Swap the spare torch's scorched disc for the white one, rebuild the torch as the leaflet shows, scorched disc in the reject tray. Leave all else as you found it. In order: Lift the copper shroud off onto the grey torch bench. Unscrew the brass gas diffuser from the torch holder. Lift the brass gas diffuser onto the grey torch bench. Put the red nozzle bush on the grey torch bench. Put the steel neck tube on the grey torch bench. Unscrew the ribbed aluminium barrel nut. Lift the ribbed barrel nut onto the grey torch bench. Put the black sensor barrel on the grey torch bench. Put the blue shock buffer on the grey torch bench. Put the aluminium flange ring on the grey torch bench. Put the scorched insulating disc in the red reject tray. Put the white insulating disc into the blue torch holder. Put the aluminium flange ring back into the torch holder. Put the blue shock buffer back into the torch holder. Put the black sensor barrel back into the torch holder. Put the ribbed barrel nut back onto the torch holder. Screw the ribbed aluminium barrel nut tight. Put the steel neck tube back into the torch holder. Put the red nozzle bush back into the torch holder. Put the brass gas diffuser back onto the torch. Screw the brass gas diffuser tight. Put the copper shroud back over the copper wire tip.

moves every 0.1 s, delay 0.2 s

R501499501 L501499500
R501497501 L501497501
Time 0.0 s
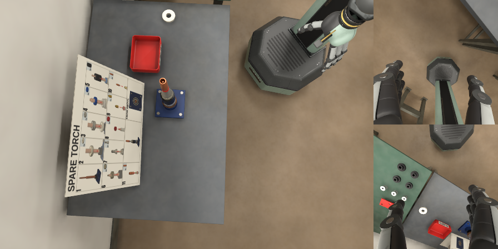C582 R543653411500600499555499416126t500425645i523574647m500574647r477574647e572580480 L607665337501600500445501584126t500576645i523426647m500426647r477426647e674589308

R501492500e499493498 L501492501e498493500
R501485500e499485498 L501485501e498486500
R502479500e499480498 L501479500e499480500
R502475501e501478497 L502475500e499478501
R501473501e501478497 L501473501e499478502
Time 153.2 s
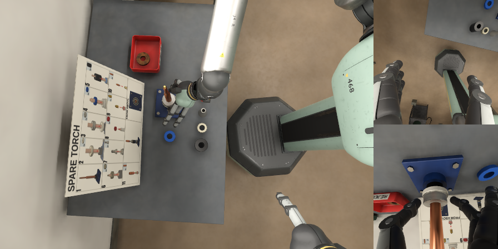C582 R486699302443582503494500400060t500460645i523600631m500537646r477599632e531593358 L560633205501600500491500600126t500576645i523426647m500426647r477426647e610559151

R521487485500500494500t500506499i500498502m500491499r500501499
R509490473500500490500t500501500i500501500m500499500r500503497e498491480
R494494462499500486500t500501500
R485497456499500483500m500504501
R482500455499500481500
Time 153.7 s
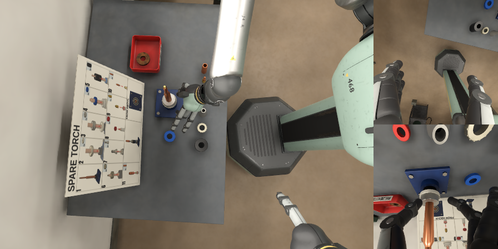C582 R491694291455589503495500400052t500463645i523602630m500533646r477599632e530590350 L560633205501600500491500600126t500576645i523426647m500426647r477426647e610559151

R483506459499500481500
R486512466498500482500
R490520476498501483500
R493525485498501485500
R496522493498500489500
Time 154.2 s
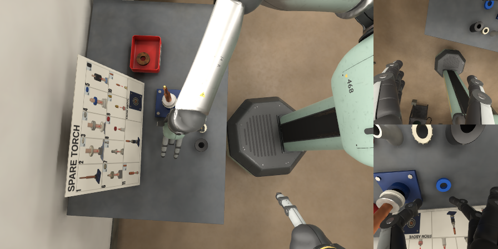C582 R483698271485599501495501400055t500463645i523602629m500535647r477599632e529599326 L560633205501600500491500600126t500576645i523426647m500426647r477426647e610559151

R498515498499500494500
R500507501
hold
R500499502500500500500
R500499501
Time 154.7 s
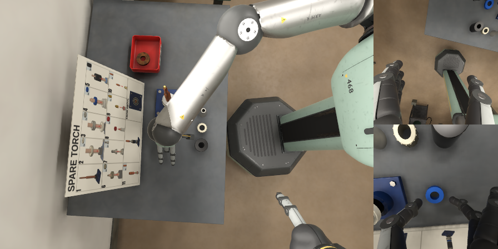C582 R482707268500600500495500400055t500463645i523602629m500535647r477599632e531607317 L560633205501600500491500600126t500576645i523426647m500426647r477426647e610559151

hold
hold
hold
R502506501
R501513501t500501500m500498500r500503497
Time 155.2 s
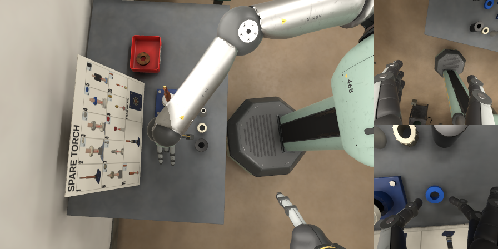C582 R482707268500600500495500400055t500463645i523602629m500535647r477599632e531607317 L560633205501600500491500600126t500576645i523426647m500426647r477426647e610559151

R501516501t500505500m500494500e503510493
R501515501t500508500m500491500e503509494
R502509501t500511500m500493500e502507496
Rt500504500i500499501m500495499r500503497
Rt500505499i500496503m500490498r500501500
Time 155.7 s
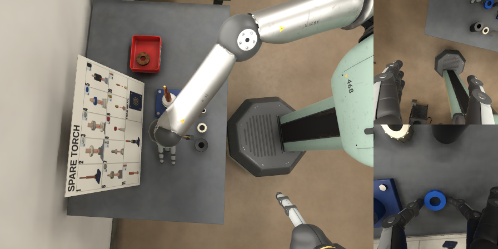C582 R482714267500600500495500400043t500469645i523602629m500529647r477599632e531611315 L560633205501600500491500600126t500576645i523426647m500426647r477426647e610559151

Rt500507498i500494505m500485496r500497503
Ri500494505r500494504
Rt500508498i500494505m500485497r500494505
Ri500494505m500486497r500493505
Ri500493505r500493504
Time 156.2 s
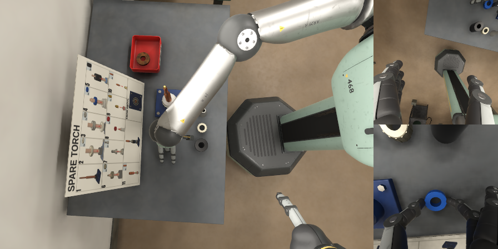C582 R482714267500600500495500400041t500470645i523596635m500528646r477594636e531611315 L560633205501600500491500600126t500576645i523426647m500426647r477426647e610559151

Ri500494504
Rr500495503
R501499502i500496502m500487497r500493504
R501494502t500507498i500496502r500493504
R502486503i500496502m500488498
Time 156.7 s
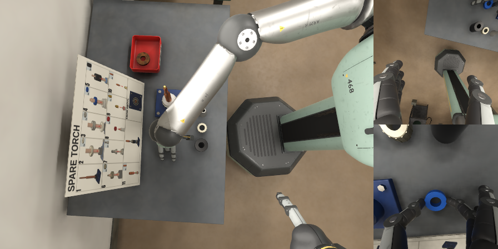C582 R482714268500600500495500400041t500470645i523588640m500528646r477585642e531611315 L560633205501600500491500600126t500576645i523426647m500426647r477426647e610559151

R502473507t500507499i500495502m500489498r500497501
R501462510i500495502r500498501
R501455513t500506499i500495502r500498501
R501452516i500496502r500498501
R501450518e502466519
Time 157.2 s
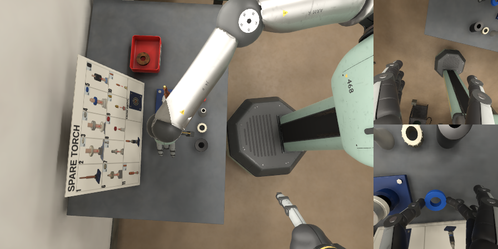C582 R482699271500600500495500400041t500470645i523580644m500528646r477579645e530601322 L560633205501600500491500600126t500576645i523426647m500426647r477426647e610559151

R501450517e504467516
R501451517e507465512
R501451517e509464510
R502452517e511466508
R501452519e513466507
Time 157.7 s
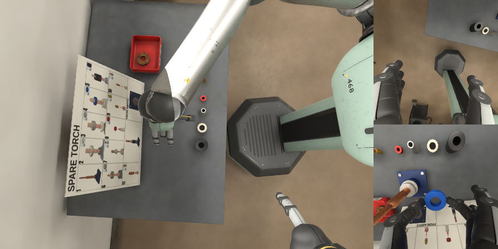C582 R482672280500600500495500400041t500470645i523578645m500528646r477578645e532581332 L560633205501600500491500600126t500576645i523426647m500426647r477426647e610559151

R501456525e513470512
R501462531e513474516
R502477536e512479521
R502491538e508489524
R501502528e502499518
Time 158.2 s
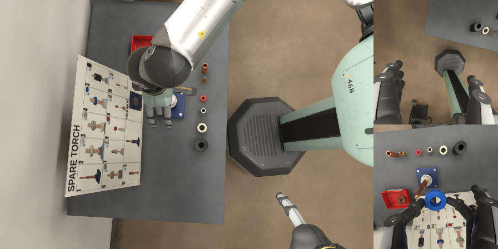C582 R482651295500600500495500400041t500470645i523578645m500528646r477578645e540564342 L560633205501600500491500600126t500576645i523426647m500426647r477426647e610559151

R501507514e499504509
R501506505e498504502
R501502501e499502499
hold
hold
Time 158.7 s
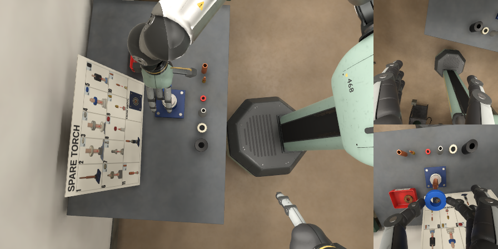C582 R482653302500600500495500400041t500470645i523578645m500528646r477578645e540564348 L560633205501600500491500600126t500576645i523426647m500426647r477426647e610559151

hold
hold
hold
R501505501
R501512502
R501524502
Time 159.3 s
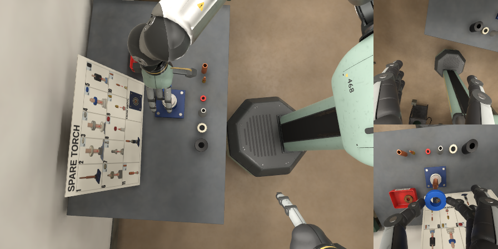C582 R482653302500600500495500400041t500470645i523578645m500528646r477578645e540565348 L560633205501600500491500600126t500576645i523426647m500426647r477426647e610559151

R501533502
R501536502
R501532501
R502524501
R502516501
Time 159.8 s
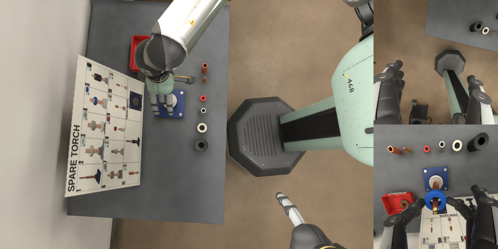C582 R482670303501600500495500400041t500470645i523578645m500528646r477578645e535574350 L560633205501600500491500600126t500576645i523426647m500426647r477426647e610559151

R501513501
R502512501500500502500e498505499
R502508501500500505500
R503503500500500509500
R503501500500500514500
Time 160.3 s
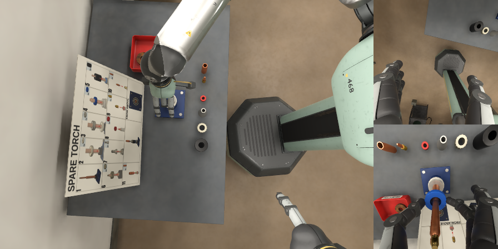C582 R482678303497600501495500400041t500470645i523578645m500528646r477578645e534577351 L560633205501600500491500600126t500576645i523426647m500426647r477426647e610559151

R504501501501500517500
R504501501501500518500
R504503500501500518500
R505509500501500519500e498511509
R505515500501499518500e495516504
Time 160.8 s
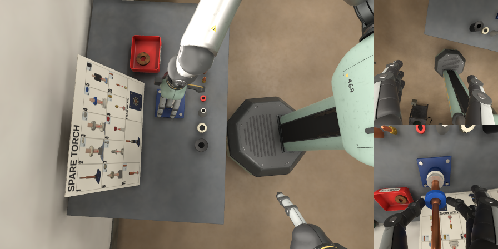C582 R483679302467594502494500400041t500470645i523578645m500528646r477578645e536575358 L560633205501600500491500600126t500576645i523426647m500426647r477426647e610559151

R504519500501499516500
R504520500501500513500
R503524500500500508500e491528498
R503526500500500503500e492531503
R502521501500500501500
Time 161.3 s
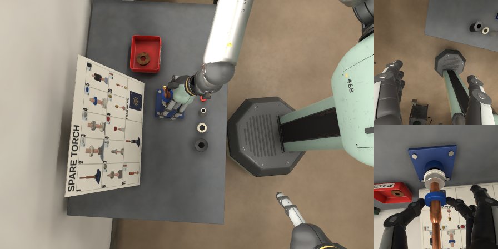C582 R484689302444582503494500400040t500469645i523578645m500527646r477578645e533585359 L560633205501600500491500600126t500576645i523426647m500426647r477426647e610559151

R502513501t500505499m500493499
Rt500502500m500498500
Rt500499500m500501500
hold
Rt500499500m500501500
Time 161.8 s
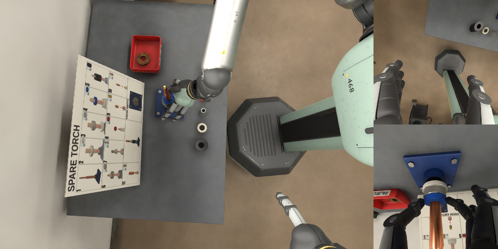C582 R484696302443582503494500400042t500468645i523578645m500528647r477578645e532591359 L560633205501600500491500600126t500576645i523426647m500426647r477426647e610559151

Rt500499500
Rt500497500m500503500
Rt500494500i500508496m500507500r500508496
Rt500495500i500515491r500514492
Rt500497500i500516490r500517489
Ri500516490m500502500r500513491
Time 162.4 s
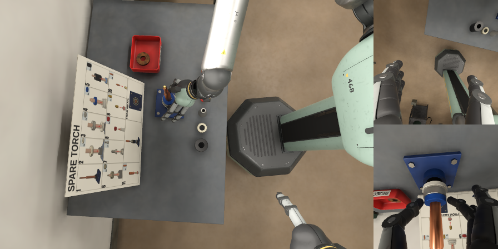C582 R484696302443582503494500400053t500464645i523584642m500534647r477584642e532591359 L560633205501600500491500600126t500576645i523426647m500426647r477426647e610559151

R502499500i500512492r500511492
R506496500i500508494r500509494
R513493499t500498500m500501500r500505496
R525489495t500497500m500503500r500503497
R533487489i500503497
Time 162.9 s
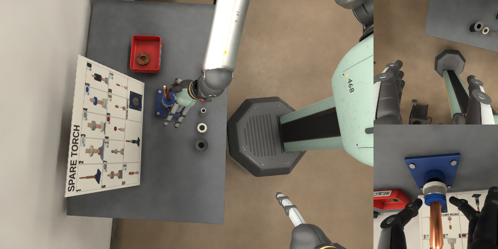C582 R487695302443582503494500400055t500463645i523601631m500536647r477601631e532590359 L560633205501600500491500600126t500576645i523426647m500426647r477426647e610559151

R531490477m500502500e496493470
R526497464e494497455
R523502456r500501500e494505448
R522505454e499501441
R522508455e504498438
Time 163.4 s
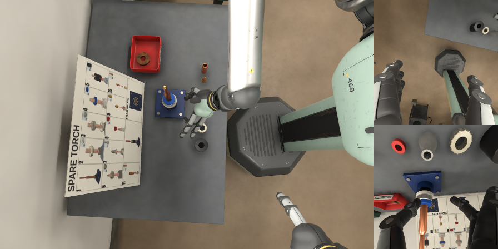C582 R502692287443582503495500400060t500460645i523600631m500538647r477603629e530588341 L560633205501600500491500600126t500576645i523426647m500426647r477426647e610559151

R522508455e508501441
R521508459e512499446
R519508462e513501453
R514505473e510506467
R509503484e505506483
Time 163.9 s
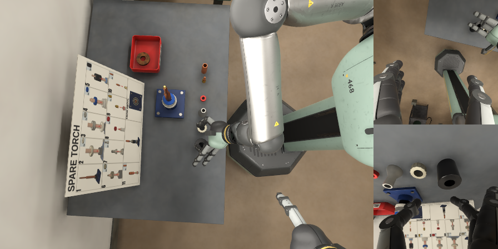C582 R513696263443582504494500400060t500460645i523600631m500538647r477603629e535588310 L560633205501600500491500600126t500576645i523426647m500426647r477426647e610559151

R504501493
hold
hold
hold
hold
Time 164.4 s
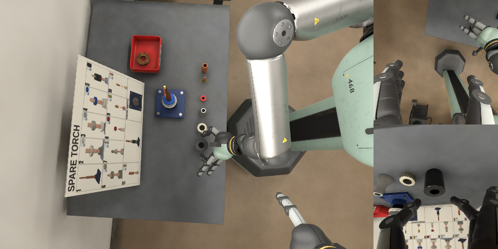C582 R516697258443582503494500400060t500460645i523600631m500538647r477603629e537589305 L560633205501600500491500600126t500576645i523426647m500426647r477426647e610559151

hold
R501503501
R501508501
R501515501
R501519501t500502500i500502498m500498500
R501517500t500505500m500495500
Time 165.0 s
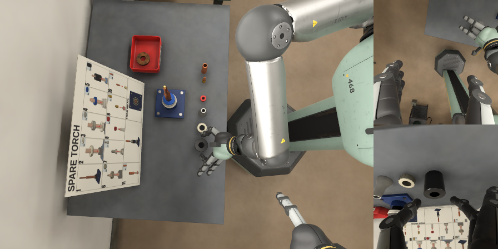C582 R515701258443582503494500400060t500460645i523600631m500538647r477603629e536592304 L560633205501600500491500600126t500576645i523426647m500426647r477426647e610559151

R501510500t500509500m500491500
R501505501t500511500m500490500
Rt500502499m500496499r500499501
Rt500506499i500500499m500490498r500497503
Rt500509498i500497503m500485496r500493506
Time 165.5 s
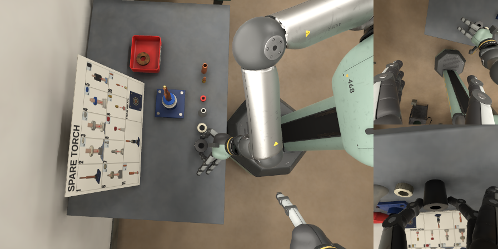C582 R515707258443582503494500400048t500466645i523599632m500531647r477602629e536597303 L560633205501600500491500600126t500576645i523426647m500426647r477426647e610559151

Rt500510498i500494505r500492506
Rt500511497i500494504m500485496r500493506
Rt500511498i500494504r500494505
R501499501i500496503r500493504
Ri500494504
hold
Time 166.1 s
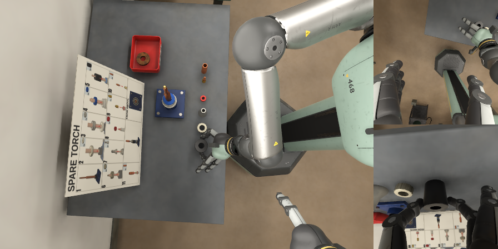C582 R515707258443582503494500400045t500467645i523591639m500530646r477593637e536597303 L560633205501600500491500600126t500576645i523426647m500426647r477426647e610559151

R501498501i500498501r500502499
R500492502i500499500
R499483504i500499501
R495471510i500497502e499476514
R490460517e499467523
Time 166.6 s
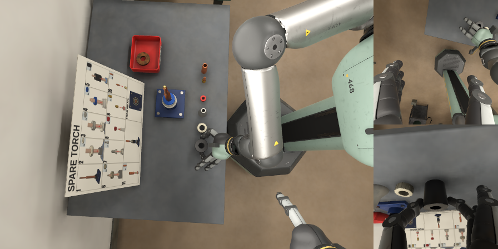C582 R515705258443582503494500400045t500467645i523586641m500530646r477587641e536594305 L560633205501600500491500600126t500576645i523426647m500426647r477426647e610559151

R486454522i500501499e498464534
R484453525i500501499e500466537
R483454526e503468538
R483453526i500498501e510462535
R483453526e515460533
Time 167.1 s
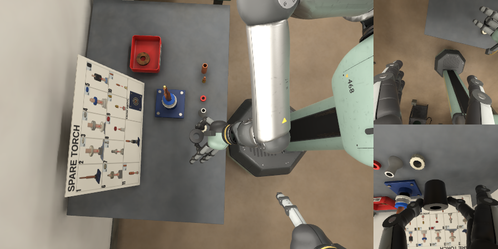C582 R508682269443582503495500400045t500467645i523585642m500530646r477589640e536575323 L560633205501600500491500600126t500576645i523426647m500426647r477426647e610559151

R483453525e516465534
R483454525i500498501
R482453527
R481457530
R478462534i500498501
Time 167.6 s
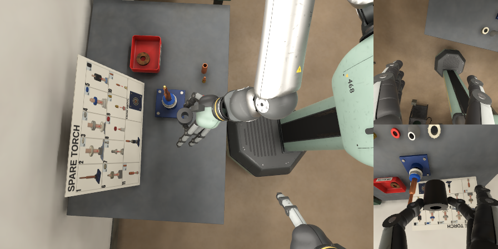C582 R498657282443582503495500400045t500467645i523583643m500530646r477589640e544558344 L560633205501600500491500600126t500576645i523426647m500426647r477426647e610559151

R477476536
R476487537
R483500527
R491507514
R497506506
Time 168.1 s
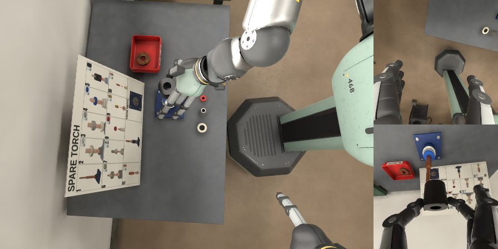C582 R486643300443582503495500400045t500467645i523581644m500530646r477589640e548557363 L560633205501600500491500600126t500576645i523426647m500426647r477426647e610559151

hold
R502499500
hold
hold
hold
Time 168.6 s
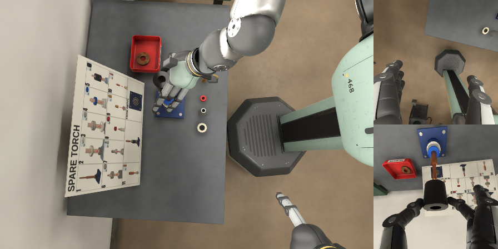C582 R484646302443582503495500400045t500467645i523581644m500530646r477589640e548558364 L560633205501600500491500600126t500576645i523426647m500426647r477426647e610559151

R501505501
R501512502
R501523502
R502533501
R502535501
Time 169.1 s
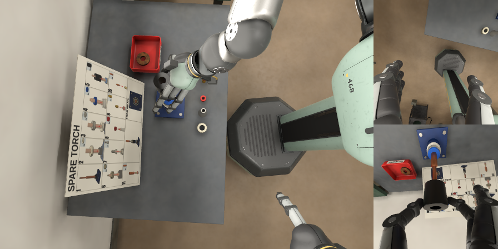C582 R484651303443582503495500400045t500467645i523581644m500530646r477589640e545561363 L560633205501600500491500600126t500576645i523426647m500426647r477426647e610559151

R501531501e489516493
R501522500
R502515500
R502512501
R502513501
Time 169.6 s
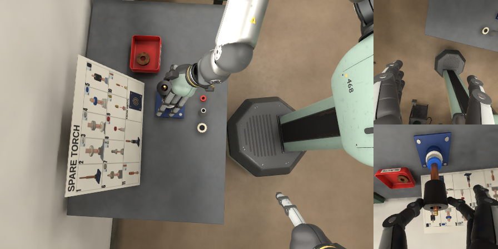C582 R484667302443582503494500400045t500467645i523581644m500530646r477589640e540569361 L560633205501600500491500600126t500576645i523426647m500426647r477426647e610559151

R501519501
R501525501
R501528501
R501525501
R502519501e493519500
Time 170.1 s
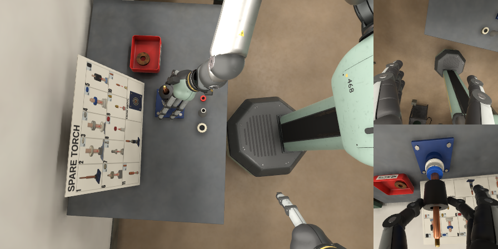C582 R484679302443582503494500400045t500467645i523581644m500530646r477589640e536576359 L560633205501600500491500600126t500576645i523426647m500426647r477426647e610559151

R501510501t500508499i500499500m500488498e495516503
R501504501t500503499m500496499e497511503
Rt500499500i500501500m500501500e499503501
Ri500501500
Rt500499500
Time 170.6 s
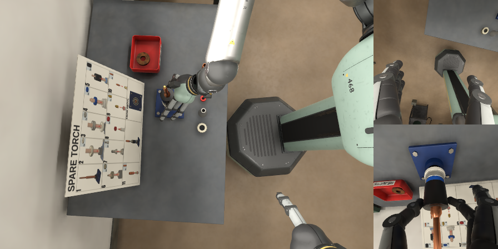C582 R484685303443582503494500400047t500467645i523581644m500531647r477589640e534583360 L560633205501600500491500600126t500576645i523426647m500426647r477426647e610559151

Rt500499500m500501500
Rt500497500m500503500
Rt500493500i500507496m500507500r500505497
Rt500494500i500511493m500505500r500506496
Rt500496500i500512492r500511491
Ri500511492r500509493
R502498501i500511491r500508493
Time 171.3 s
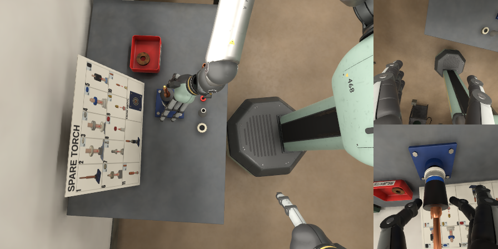C582 R484685303443582503494500400059t500461645i523588640m500537647r477592638e534582360 L560633205501600500491500600126t500576645i523426647m500426647r477426647e610559151

R507496500i500509493r500505496
R514493500t500502500m500498500r500503497
R523491498500498500500t500505500m500495500
R529491497500496498500i500501499
R525496495500492496500t500505500m500496500r500502498
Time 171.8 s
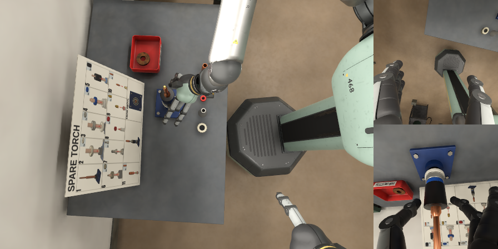C582 R488683302443582503495500400059t500461645i523602630m500537647r477601631e535581360 L560633205501600500491500600126t500576645i523426647m500426647r477426647e610559151

R517502493500488494500i500499501m500495499r500502498
R512508492501485493500t500501500i500501500m500499500e503503511
R510510491501484492500t500502500m500497500e502504509
R509510490501484492500t500501500m500501501r500504496e501506509
R509510490501484492500e499508505
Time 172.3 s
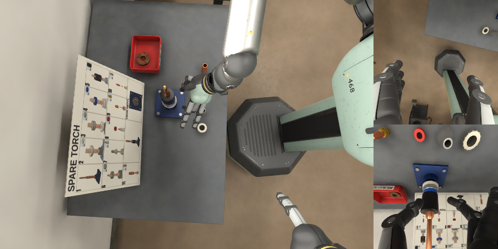C582 R499684298451587493516501401048t500465645i523603629m500531646r477599632e537580365 L560633205501600500491500600126t500576645i523426647m500426647r477426647e610559151

R509510490502484492500m500501500e498507501
R509510490502483493500e498505499
R509511490503483493500
R508510489504483493500
R509510489504484493500
